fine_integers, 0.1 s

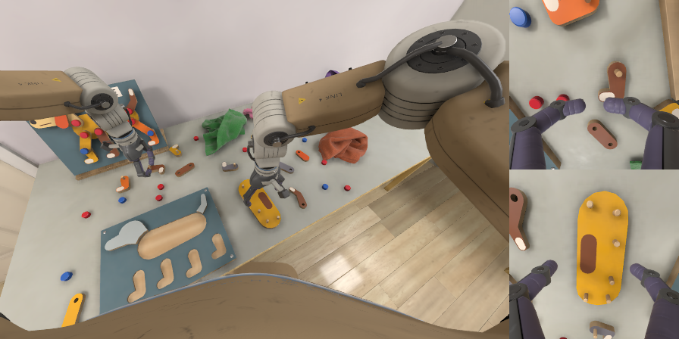R 358 -24 60, 0 0 -100, -53 85 0, 93, tips 0 -56 146, 0 55 146. L 470 383 50, 0 0 -100, 99 15 0, 20, tips 0 19 130, 0 -17 130. Base. Head 0 53. Camera 99 6 552, 59 0 -81, 0 -100 0
35849,-2417,5997,8622,-30207,-29,9348,0,-5557,14592,0,5450,14640,47024,38342,4962,-20413,-23822,-6,1992,0,1903,12996,0,-1749,13019,0,0,0,20,9314

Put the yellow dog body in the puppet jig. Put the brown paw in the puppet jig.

35837,-2470,5995,8621,-30213,-57,9379,0,-5534,14599,0,5489,14636,46992,38276,5020,-20401,-23816,-31,1958,0,1893,13000,0,-1777,13033,277,1397,-29,35,9308
